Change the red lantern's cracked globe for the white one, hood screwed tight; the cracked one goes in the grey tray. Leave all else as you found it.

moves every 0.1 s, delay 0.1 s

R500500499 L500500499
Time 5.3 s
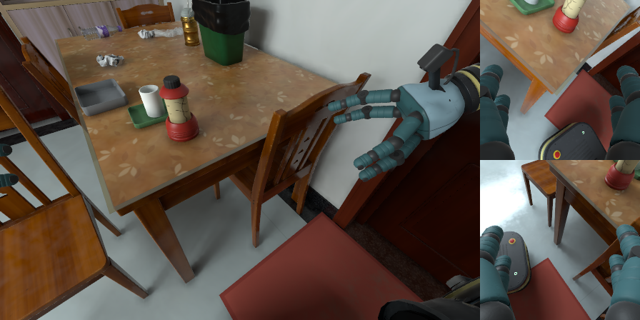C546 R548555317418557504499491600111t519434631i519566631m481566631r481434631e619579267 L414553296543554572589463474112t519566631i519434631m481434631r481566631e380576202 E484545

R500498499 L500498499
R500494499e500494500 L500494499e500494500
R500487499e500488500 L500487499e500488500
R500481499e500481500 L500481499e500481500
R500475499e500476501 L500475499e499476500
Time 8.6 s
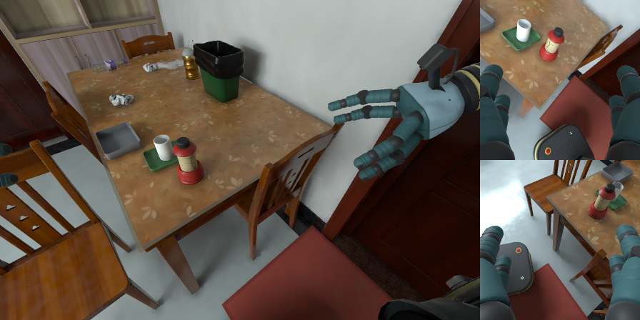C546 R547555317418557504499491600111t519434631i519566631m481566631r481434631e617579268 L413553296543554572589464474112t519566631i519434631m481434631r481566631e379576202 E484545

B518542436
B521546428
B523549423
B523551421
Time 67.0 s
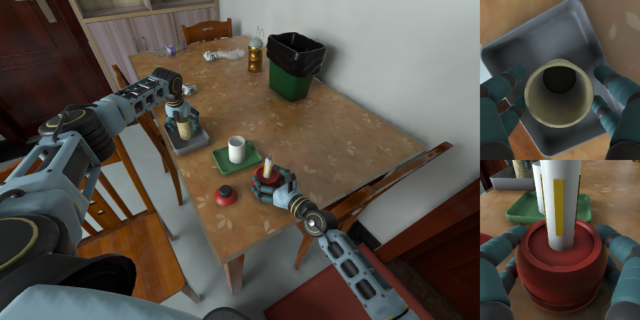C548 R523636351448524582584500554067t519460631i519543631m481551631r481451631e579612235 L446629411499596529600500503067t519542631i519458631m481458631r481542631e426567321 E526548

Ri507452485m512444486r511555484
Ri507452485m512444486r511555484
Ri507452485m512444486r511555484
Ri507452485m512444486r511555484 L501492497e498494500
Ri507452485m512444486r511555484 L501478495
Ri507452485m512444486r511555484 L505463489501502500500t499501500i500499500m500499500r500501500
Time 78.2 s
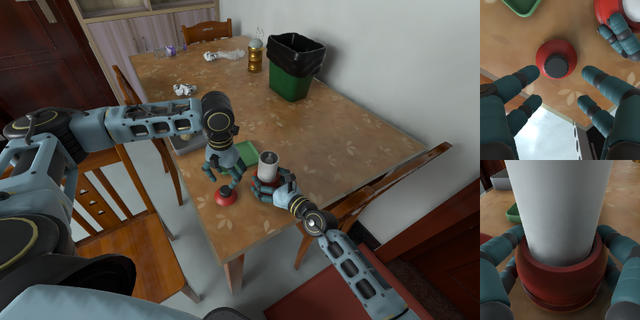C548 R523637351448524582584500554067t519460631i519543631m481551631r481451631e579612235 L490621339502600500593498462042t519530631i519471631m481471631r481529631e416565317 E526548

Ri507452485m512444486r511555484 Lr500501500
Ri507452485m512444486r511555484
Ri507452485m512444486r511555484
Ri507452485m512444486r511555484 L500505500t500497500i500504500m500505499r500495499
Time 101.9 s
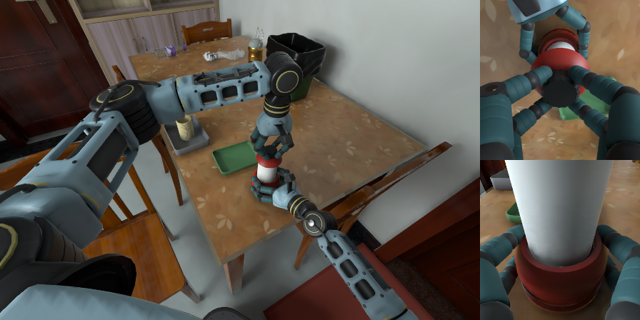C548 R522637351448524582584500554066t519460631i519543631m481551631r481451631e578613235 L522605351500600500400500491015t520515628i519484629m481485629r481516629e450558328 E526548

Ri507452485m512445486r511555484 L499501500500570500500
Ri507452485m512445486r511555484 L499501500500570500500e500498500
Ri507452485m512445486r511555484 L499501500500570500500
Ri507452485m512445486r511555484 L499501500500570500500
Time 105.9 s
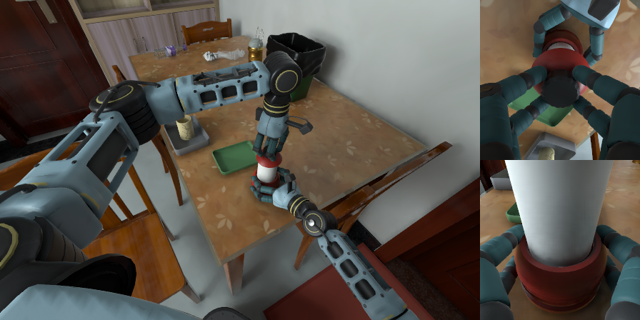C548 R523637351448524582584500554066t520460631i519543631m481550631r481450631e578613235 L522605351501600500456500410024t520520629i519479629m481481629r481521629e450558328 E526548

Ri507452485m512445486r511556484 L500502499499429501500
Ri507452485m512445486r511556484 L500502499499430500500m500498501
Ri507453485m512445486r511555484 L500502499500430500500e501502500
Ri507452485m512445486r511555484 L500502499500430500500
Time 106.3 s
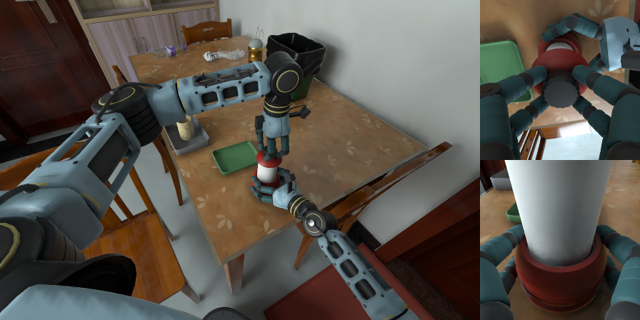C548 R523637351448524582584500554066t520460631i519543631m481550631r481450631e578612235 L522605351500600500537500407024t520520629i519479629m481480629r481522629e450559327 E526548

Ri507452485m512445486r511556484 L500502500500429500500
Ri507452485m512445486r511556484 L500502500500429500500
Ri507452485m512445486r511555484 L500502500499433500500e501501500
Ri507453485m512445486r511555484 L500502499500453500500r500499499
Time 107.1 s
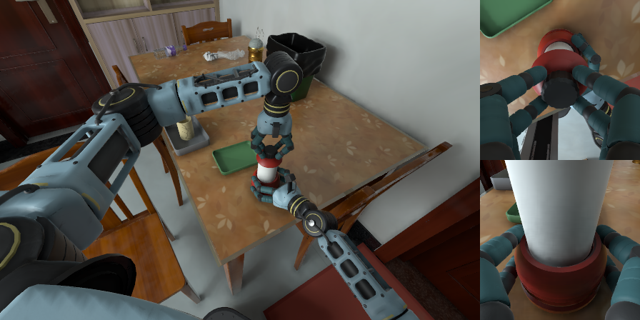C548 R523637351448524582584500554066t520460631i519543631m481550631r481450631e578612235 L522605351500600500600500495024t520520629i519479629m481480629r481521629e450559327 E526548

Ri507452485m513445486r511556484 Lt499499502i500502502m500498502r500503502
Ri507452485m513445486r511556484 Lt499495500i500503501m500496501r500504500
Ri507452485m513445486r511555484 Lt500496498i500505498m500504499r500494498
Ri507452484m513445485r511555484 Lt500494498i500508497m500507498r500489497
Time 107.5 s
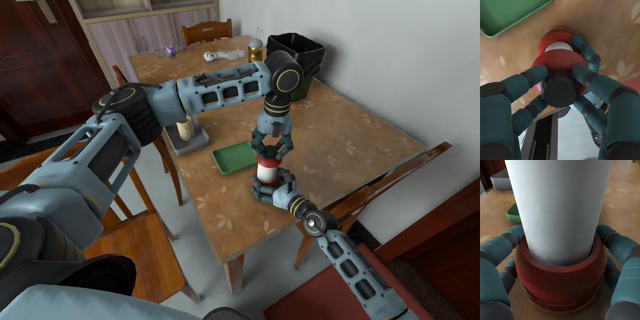C548 R523637351448524582584500554066t520460631i519543631m481550631r481450631e578612235 L522604351500600500600500495024t519519631i519479631m481479630r481522631e450559328 E526548

Ri507452485m513445486r511555484
Ri507452485m513445486r511556484
Ri507452485m513445486r511556484
Ri507453485m513445486r511555484
Ri507452485m513445486r511555484 Lt500494498i500511497m500509498r500489497
Ri507452485m513445486r511556484 Lt500493497i500512496m500510497r500488496
Ri507452485m513445486r511556484 L499503499500503500500t500492497i500513496m500511497r500486496
Ri507452485m513445486r511555484 L499503499500522500500t499491497i500515495m500512496r500485495
Ri507453485m513445486r511555484 L499503499500545500500
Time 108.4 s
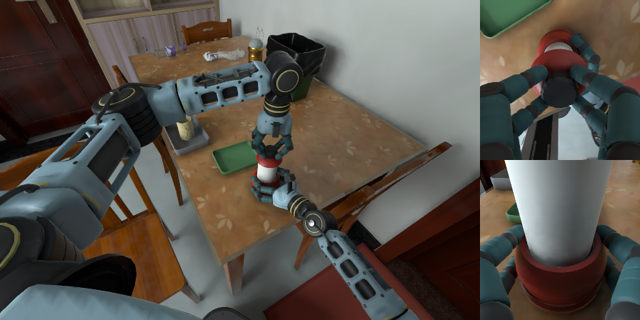C548 R523637351448524582584500554066t520460631i519543631m481550631r481450631e578613235 L522604351500600500600500493022t519518630i519480631m481481630r481521631e450559328 E526548

Ri507453485m513445486r511555484 L499503499500562500500t499495498i500510497m500507498r500489497
Ri507452485m513445486r511556484 L499503499500568500500t499496499i500508498m500505499r500491498
Ri507452485m513445486r511556484 L499503499500569500500
Ri507452485m513445486r511555484 L499503500500569500500t500496499i500509497m500507498r500490497e499497500
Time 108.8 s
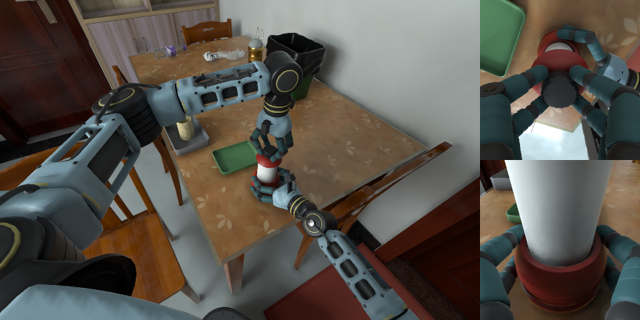C548 R523637351448524582584500554066t520460631i519543631m481550631r481450631e578613235 L522604351501600500572499431021t519517630i519480631m481481630r481521631e450560328 E526548

Ri507452484m513445485r511555484 L499503500501570500500t500495499i500510497m500508498r500488497
Ri507453485m513445486r511555484 L499503500501570500500t500494498i500512496m500509497r500487496
Ri507453485m513445486r511556484 L499503500501570500500i500513496m500511497r500486496
Ri507453485m513445486r511556484 L499503500501569500500t500493497i500514495m500512496r500484495
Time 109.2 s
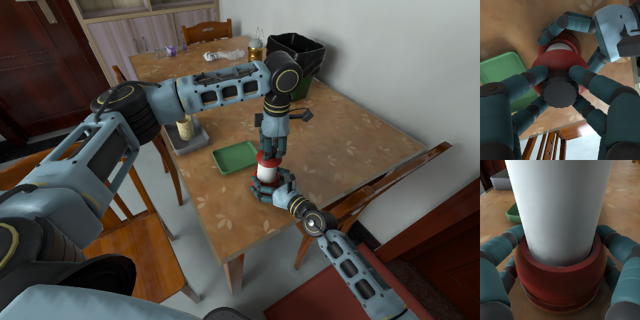C548 R522637351448524582584500554066t520460631i519543631m481550631r481450631e578613235 L522604351501600500497500400020t519517630i519480631m481481630r481521631e450558328 E526548

Ri507453485m513445486r511555484 L499503500501569500500t500492498i500515495m500513496r500483495e499498500
Ri507453485m513445486r511555484 L499503501501569500500t500492497i500516494m500514495r500482494
Ri507453485m513445486r511556484 L499503501500570500500t499491497i500518493m500516494r500480493
Ri507452485m513445486r511556484 L499503501500570500500
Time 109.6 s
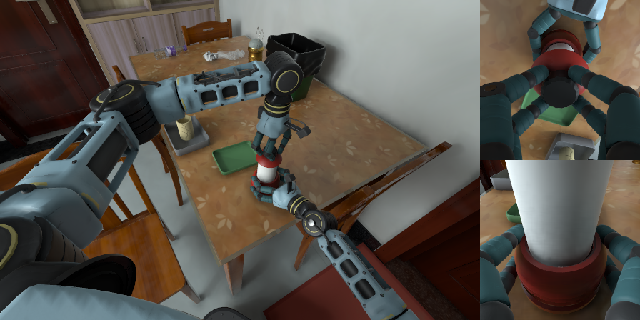C548 R523637351448524582584500554066t520460631i519543631m481550631r481450631e578613236 L522605351500600500425500434019t519516630i519480631m481482630r481521631e450558328 E526548

Ri507452485m513445486r511556484 L499504501500570500500t499490496i500520492m500518493r500478492e499498500
Ri507452485m513445486r511555484 L499503501501569499500t500489496i500521492m500519493r500477491
Ri507452485m513445486r511556484 L499503501501569499500t500488495i500523490m500520491r500475490
Ri508452485m513445486r511556484 L500503501501569500500i500524490m500521491r500474489
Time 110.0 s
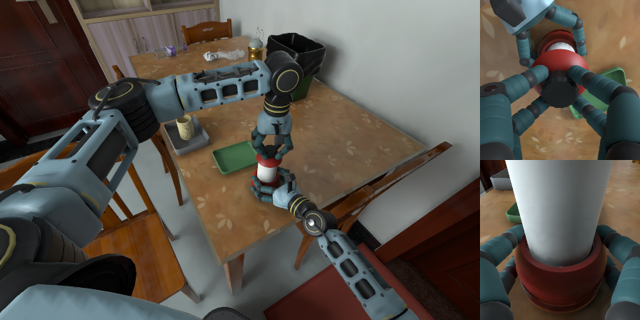C548 R523636351448524582584500554066t520460631i519543631m481550631r481450631e578612236 L522604351500600500401500511018t519515630i519480631m481482630r481521631e450557328 E526548

Ri508452485m513445486r511556484 L500503501500570500500t499488495i500525489m500523490r500473489
Ri508452485m513445486r511556484 L500503501500570500500t499487494i500526488m500524489r500472487e501498500
Ri508452485m513445486r511556484 L500503501500570500500i500527487m500525488r500471487
Ri508452485m513445486r511556484 L500503500501569500500t499486494i500528487m500526488r500470486
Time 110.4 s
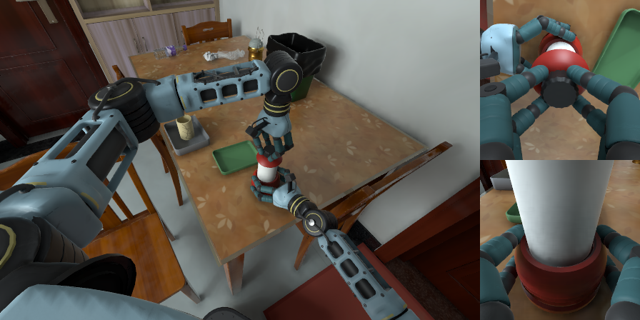C548 R523636351448524582584500554066t520460631i519543631m481550631r481450631e578613236 L522604351500600499441501581017t519514629i519481631m481482630r481521631e450557328 E526548

Ri508452485m513445486r511556484 L501503500501569500500t499485493i500529486m500527487r500469485
Ri508452485m513445486r511556484 L501503500501569499500i500530485m500528486r500468484
Ri508452485m513445486r511556484 L501503500500570499500t499484492i500531484m500529485r500466483e500499500
Ri508452485m513445486r511556484 L500503500501570500500t499483492i500532483m500530484r500465482
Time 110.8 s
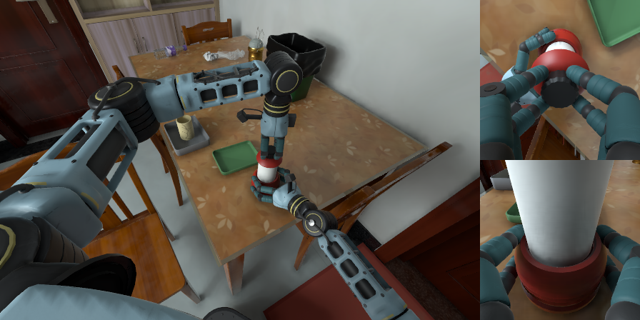C548 R523637351448524582584500554066t520460631i519543631m481550631r481450631e579612235 L522605351500600500519500598017t519514629i519481630m481482630r481521631e450557328 E526548

Ri508452485m513445486r511556484 L501503500501570500500t499482491i500533482m500531483r500464481
Ri508452485m513445486r511556484 L500503499501566500500
Ri508452485m513445486r511556484 L500503499500546499500t499489495i500525489m500523490r500473488
Ri508452485m513445486r511556484 L500503499500524499500t499503500i500503499m500505498r500494498
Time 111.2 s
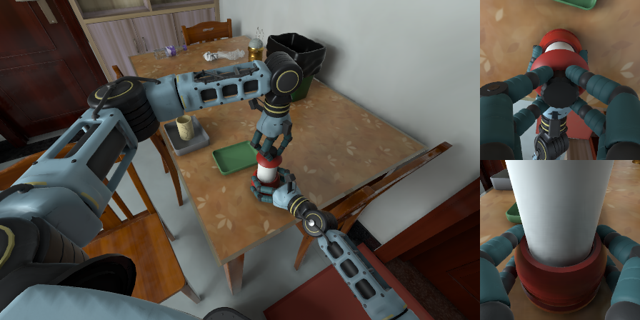C548 R523637351448524582584500554066t520460631i519543631m481550631r481450631e578612235 L522605351500600500584500554011t520513629i519485629m481483630r481517630e450556328 E526548

Ri508453485m513445486r511555484 Lt499512502i500490502m500492501r500508501
Ri508452485m513445486r511556484 Lt499513502i500488502m500490501r500509501
Ri508452485m513445486r511556484 Lt499512502i500486502m500489502r500510502
Ri508453485m513445486r511555484 Lt500505501i500486502m500490502r500508501
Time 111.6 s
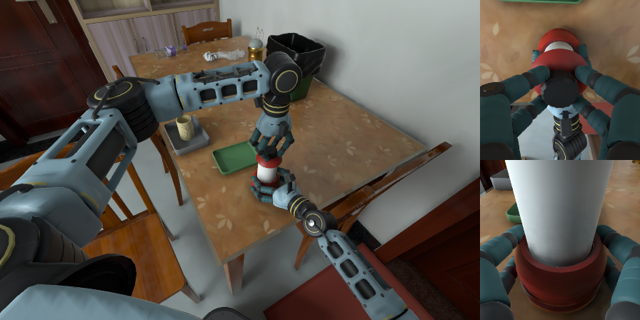C548 R523637351448524582584500554066t520460631i519543631m481550631r481450631e578612235 L522605351501600500590500543028t519525631i519481629m481479630r481523630e449556328 E526548

Ri508453484m513445485r511555484 Lt500501500i500487502r500503500
Ri508453485m513445486r511555484 L499503499500496500500t500499500i500486503m500499500r500499500
Ri508453485m513445486r511556484 L500500500500478500500i500496501m500502500e500497500
Ri508453485m513445486r511556484 L500499499500456500500t500499500i500503500
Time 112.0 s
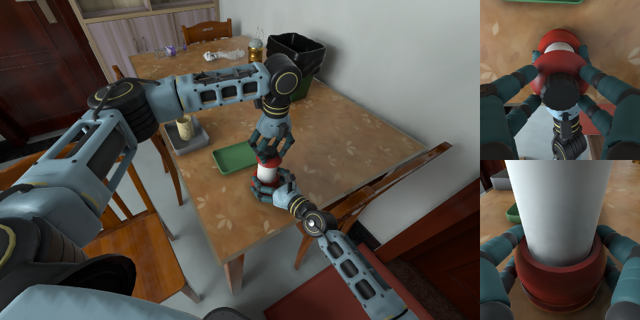C548 R523637351448524582584500554066t520460631i519542631m481550631r481450631e578613235 L522606351500600499589500545043t519527631i519468632m481471631r481527631e449557327 E526548

Ri508453485m513445486r511556484 L500499499500440500500
Ri508453485m513445486r511556484 L500500499500434500500i500504500
Ri508453485m513445486r511556484 L500500499500433500500
Ri508453485m513445486r511556484 L500500499499433500500e501501500
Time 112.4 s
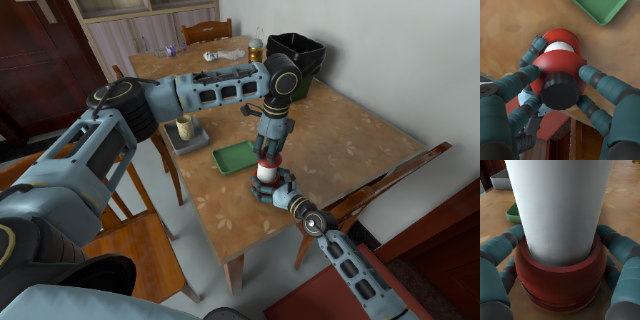C548 R523637351448524582584500554066t520460631i519542631m481550631r481450631e578613235 L522606351501600500541500591038t519527631i519472632m481473631r481526631e449557328 E526548

Ri508453485m513445486r511556484 L500499499499433500500
Ri508453485m513445486r511556484 L500499500499433500500
Ri508453485m513445486r511556484 L500500500499432501500e502500500
Ri508453485m513445486r511556484 L500500500499432501500
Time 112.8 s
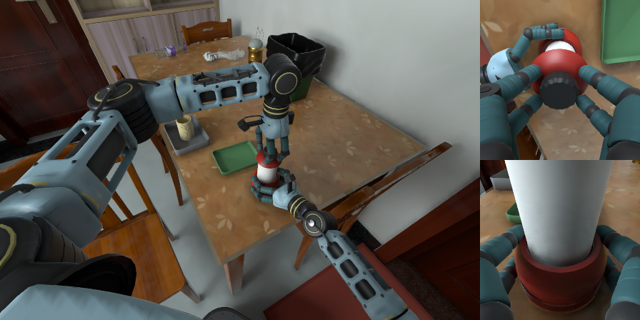C548 R523637351448524582584500554066t520460631i519542631m481550631r481450631e578612235 L522606351501600500463500593037t519527631i519473632m481473631r481526631e449557327 E526548

Ri508453485m513445486r511556484 L500500499500433500500
Ri508453485m513445486r511556484 L500499499500433500500
Ri508453485m513445486r511556484 L500500499500433500500e501501500
Ri508453485m513445486r511556484 L500500500499433500500
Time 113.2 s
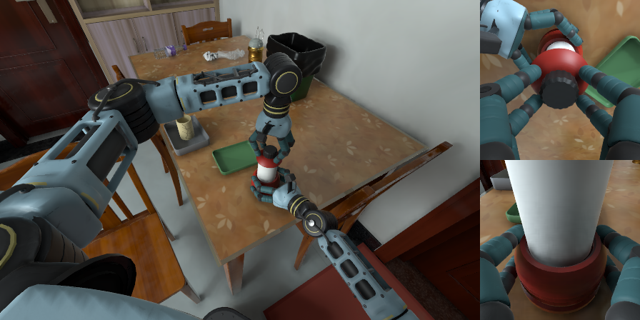C548 R523636351448524582584500554066t520460631i519542631m481550631r481450631e578613235 L522605351500600500407500537037t519527631i519473632m481473631r481526631e449557328 E526548

Ri508453485m513445486r511556484 L500500499499433500500
Ri508453485m513445486r511556484 L500500499500436500500
Ri508453485m513445486r511556484 L500500499500455500500
Ri508453485m513445486r511556484 L500500499500476500500
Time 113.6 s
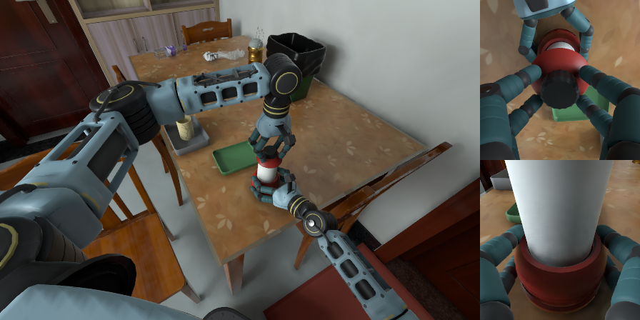C548 R523637351448524582584500554066t520460631i519542631m481550631r481450631e578613235 L522606351500600500408500461037t519527631i519473632m481473631r481526631e450558327 E526548

Ri508453485m513445486r511556484
Rt497530494i508453485m513445486r511556484 Lt500494500i500507500m500507500r500494500
Ri508453485m513445486r511556484 Lt500488500i500512500m500513500r500488500
Ri508453485m513445486r511556484 Lt500496499i500509498m500508498r500493498
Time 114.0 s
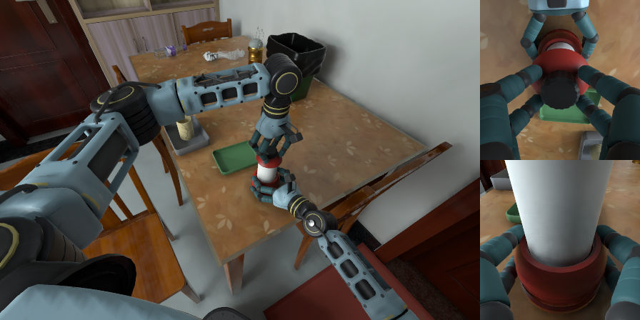C548 R523637351448524582584500554066t519460631i519542631m481550631r481450631e578613235 L522606351500600500413500450034t519524631i519475632m481476632r481525631e450559327 E526548

Ri508453485m513445486r511556484 Lt500497498i500510496m500507497r500492497
Rt498530494i508453485m513445486r511556484 L500501500t500492497i500514495m500512496r500488496
Ri508453485m513445486r511556484 Li500512497
Ri508453485m513445486r511556484
Ri508453485m513445486r511556484
Ri508453485m513445486r511556484
Ri508453485m513445486r511556484
Ri508453485m513445486r511556484 L500502499500504500500
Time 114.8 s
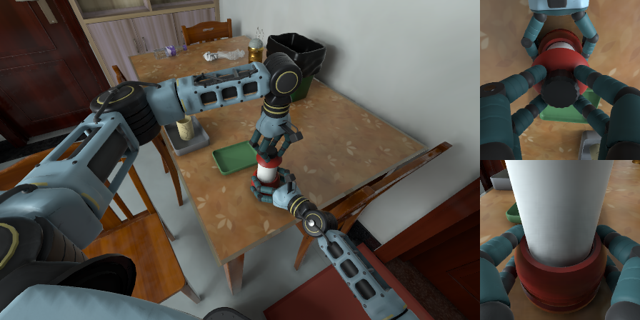C548 R523637351448524582584500554066t520460631i519542631m481550631r481450631e578613235 L522605351501600500413500450027t519521630i519478631m481479631r481522631e450559328 E526548

Ri508453485m513445486r511556484 L500502499500520500500e500498500
Ri508453485m513445486r511556484 L500502499500539500500
Ri508453485m513445486r511556484 L500502500501554500500
Ri508453485m513445486r511556484 L500502500501560500500
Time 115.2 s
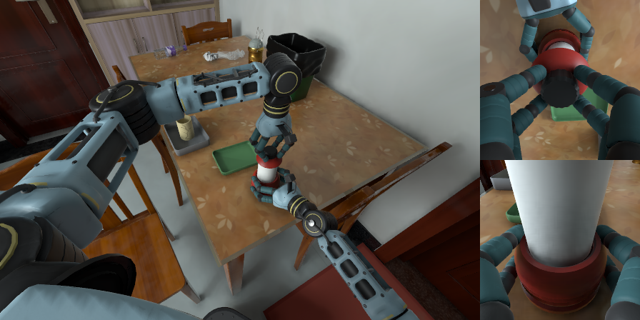C548 R523637351448524582584500554066t520460631i519542631m481550631r481450631e578612235 L522605351501600500406501467027t519521630i519478631m481479631r481522631e450558328 E526548

Ri508453485m513445486r511556484 L500502499501561500500e502497501
Ri508453485m513445486r511556484 L500502499500561501500
Ri508453485m513445486r511556484 L500502500500561500500
Ri508453485m513445486r511556484 L500502500500561500500
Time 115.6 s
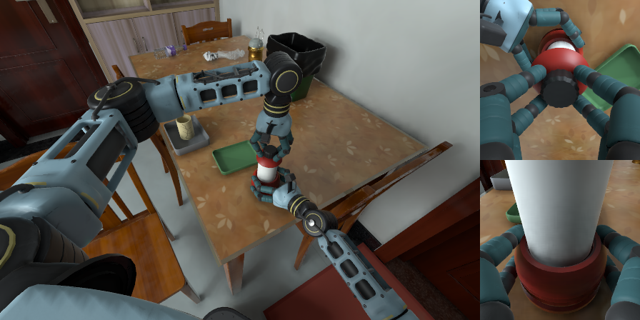C548 R523636351448524582584500554066t520460631i519542631m481550631r481450631e578613235 L522605351501600500407501536027t519521630i519478631m481479631r481521631e450557328 E526548

Ri508453485m513445486r511556484 L499502500501561500500
Ri508453485m513445486r511556484 L499502499501561500500e500498500
Ri508453485m513445486r511556484 L499502499501561500500
Ri508453485m513445486r511556484 L499502500501561500500
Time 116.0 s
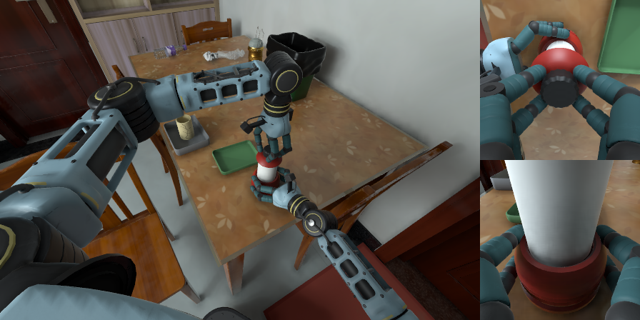C548 R523636351448524582584500554066t520460631i519542631m481550631r481450631e578613235 L522605351500600500462500592026t519521630i519478632m481479631r481521631e450557328 E526548

Ri508453485m513445486r511556484 L499502500501561500500
Ri508453485m513445486r511556484 L499502500501558500500
Ri508453485m513445486r511556484 L499502500500541500500
Ri508453485m513445486r511556484 L499502500500522500500
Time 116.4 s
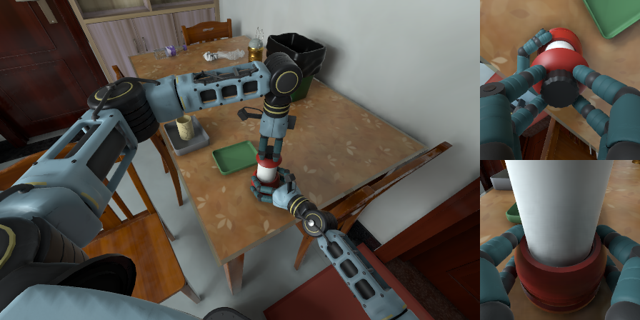C548 R523637351448524582584500554066t520460631i519542631m481550631r481450631e578613235 L522605351500600500530500595026t519521630i519478632m481479631r481521631e449557328 E526548

Ri508453485m513445486r511556484
Ri508453485m513445486r511556484
Ri508453485m513445486r511556484
Ri508453485m513445486r511556484 L499502500500502500500
Ri508453485m513445486r511556484 L499502500500512500500
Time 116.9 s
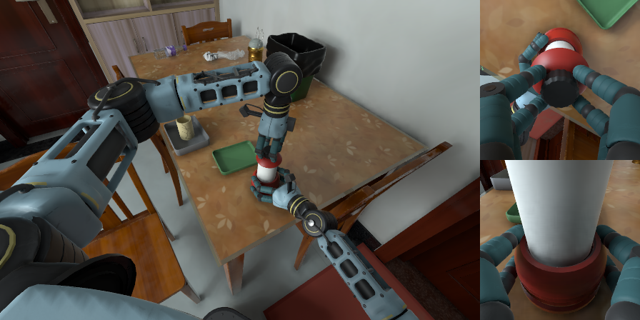C548 R523637351448524582584500554066t520460631i519542631m481550631r481450631e578613235 L522605351500600500541500591026t519521630i519478632m481479631r481521631e449557328 E526548

Ri508453485m513445486r511556484 L499502500500521500500e499497500
Ri508453485m513445486r511556484 L499502500501520500500
Ri508453485m513445486r511556484
Ri508453485m513445486r511556484
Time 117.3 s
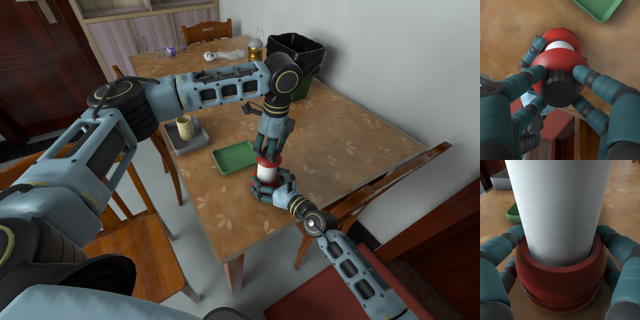C548 R523636351448524582584500554066t520460631i519542631m481550631r481450631e578613235 L522605351501600500556500583026t519521630i519478632m481479631r481521631e449556328 E526548

Ri508453485m513445486r511556484
Ri508453485m513445486r511556484 L500502500500501500500
Ri508453485m513445486r511556484
Ri508453485m513445486r511556484
Ri508453485m513445486r511556484 L499502500500502500500
Ri508453485m513445486r511556484 L499502500500512500500
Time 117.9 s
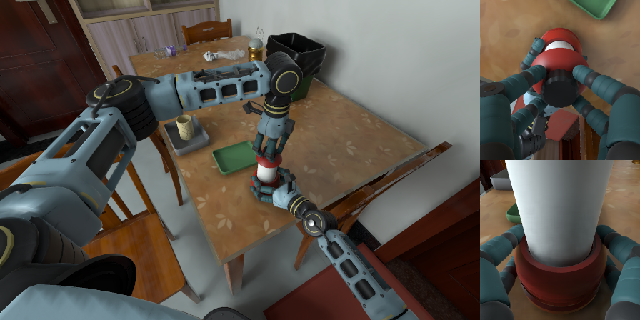C548 R523636351448524582584500554066t520460631i519542631m481550631r481450631e578613235 L522605351501600500559500581026t519520630i519478632m481479631r481521631e450556328 E526548

Ri508453485m513445486r511556484 L499502500500521500500
Ri508453485m513445486r511556484 L499502500500520500500
Ri508453485m513445486r511556484
Ri508453485m513445486r511556484
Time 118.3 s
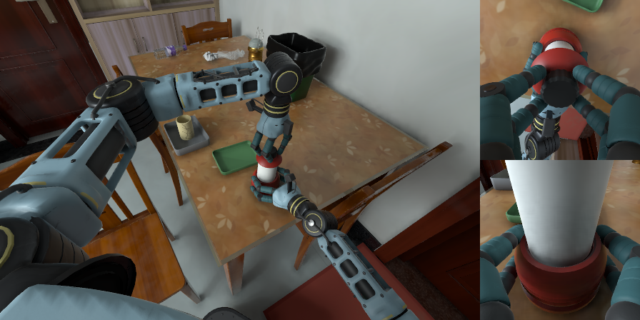C548 R523636351448524582584500554066t520460631i519542631m481550631r481450631e578613235 L522605351501600500573500568026t519520630i519478632m481479631r481521631e449556328 E526548

Ri508453485m513445486r511556484
Ri508453485m513445486r512556484
Ri508453485m513445486r512556484 L500502500500503500500
Ri508453485m513445486r512556484 L500502500500512500500
Ri508453485m513445486r511556484 L500502500500522500500
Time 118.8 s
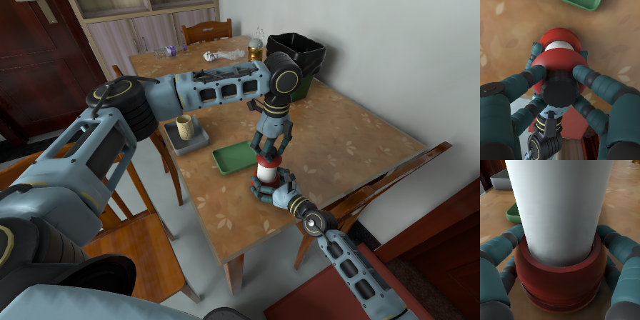C548 R523636351448524582584500554066t520460631i519542631m481550631r481450631e578613235 L522605351501600500575500567026t519520630i519478632m481479631r481521631e449556328 E526548

Ri508453485m513445486r511556484 L499502500500520500500
Ri508453485m513445486r511556484
Ri508453485m513445486r511556484
Ri509453485m513445486r512556484
